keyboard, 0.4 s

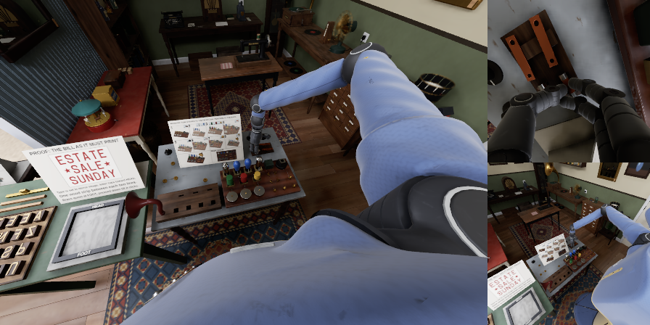R 77 855 710, 0 100 0, -29 0 -96, 0, tips 0 -14 176, 15 8 175, -15 -6 163. Base. Head -20 54. Camera 888, 0 82 58, 100 0 0

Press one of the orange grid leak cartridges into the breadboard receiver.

> a1 r8 s1
